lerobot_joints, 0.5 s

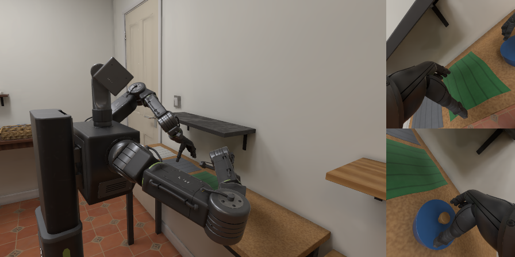R joints 44 76 -44 132 61 -67 38, 447 -252 86, 2 1 -100, 96 29 2, 81, tips 13 -11 103, 18 86 105, 3 89 105, -11 90 102, -23 85 87. L joints 126 15 -108 123 79 -76 109, 415 -24 170, 0 0 -100, -100 0 0, 81, tips 13 10 103, 18 -89 104, 3 -90 105, -11 -90 102, -24 -88 86. Torso joints 640. Base. Camera -204 -803 519, 63 75 -20, 77 -64 3
{"right_j1.pos": 43.9, "right_j2.pos": 75.6, "right_j3.pos": -43.6, "right_j4.pos": 132.3, "right_j5.pos": 60.8, "right_j6.pos": -66.6, "right_j7.pos": 38.0, "right_grip.pos": 100, "right_thumb_x.pos": 12.9, "right_thumb_y.pos": -11.1, "right_thumb_z.pos": 102.9, "right_index_x.pos": 17.5, "right_index_y.pos": 85.7, "right_index_z.pos": 105.3, "right_middle_x.pos": 3.1, "right_middle_y.pos": 89.3, "right_middle_z.pos": 105.3, "right_ring_x.pos": -10.5, "right_ring_y.pos": 90.0, "right_ring_z.pos": 102.1, "right_little_x.pos": -23.3, "right_little_y.pos": 85.3, "right_little_z.pos": 87.2, "left_j1.pos": 125.7, "left_j2.pos": 15.2, "left_j3.pos": -107.7, "left_j4.pos": 122.8, "left_j5.pos": 78.9, "left_j6.pos": -75.7, "left_j7.pos": 109.2, "left_grip.pos": 100, "left_thumb_x.pos": 12.6, "left_thumb_y.pos": 10.3, "left_thumb_z.pos": 103.3, "left_index_x.pos": 17.7, "left_index_y.pos": -89.1, "left_index_z.pos": 104.2, "left_middle_x.pos": 3.4, "left_middle_y.pos": -89.6, "left_middle_z.pos": 105.2, "left_ring_x.pos": -10.5, "left_ring_y.pos": -90.1, "left_ring_z.pos": 102.1, "left_little_x.pos": -23.7, "left_little_y.pos": -87.9, "left_little_z.pos": 85.7, "t1.pos": 639.5, "forward.pos": 0.0, "left.pos": 0.0, "turn_left.pos": 0.0}

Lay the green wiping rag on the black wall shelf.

{"right_j1.pos": 43.9, "right_j2.pos": 75.6, "right_j3.pos": -43.3, "right_j4.pos": 132.3, "right_j5.pos": 61.0, "right_j6.pos": -66.7, "right_j7.pos": 37.9, "right_grip.pos": 100, "right_thumb_x.pos": 12.9, "right_thumb_y.pos": -11.9, "right_thumb_z.pos": 102.5, "right_index_x.pos": 17.6, "right_index_y.pos": 89.0, "right_index_z.pos": 103.9, "right_middle_x.pos": 3.2, "right_middle_y.pos": 89.4, "right_middle_z.pos": 105.3, "right_ring_x.pos": -10.9, "right_ring_y.pos": 89.7, "right_ring_z.pos": 102.3, "right_little_x.pos": -24.0, "right_little_y.pos": 88.2, "right_little_z.pos": 86.1, "left_j1.pos": 120.6, "left_j2.pos": 12.7, "left_j3.pos": -112.8, "left_j4.pos": 124.5, "left_j5.pos": 70.5, "left_j6.pos": -74.1, "left_j7.pos": 115.7, "left_grip.pos": 100, "left_thumb_x.pos": 12.6, "left_thumb_y.pos": 10.4, "left_thumb_z.pos": 103.3, "left_index_x.pos": 17.7, "left_index_y.pos": -89.1, "left_index_z.pos": 104.2, "left_middle_x.pos": 3.4, "left_middle_y.pos": -89.6, "left_middle_z.pos": 105.2, "left_ring_x.pos": -10.5, "left_ring_y.pos": -90.1, "left_ring_z.pos": 102.1, "left_little_x.pos": -23.7, "left_little_y.pos": -87.9, "left_little_z.pos": 85.7, "t1.pos": 690.9, "forward.pos": 0.2, "left.pos": 0.1, "turn_left.pos": 0.0}
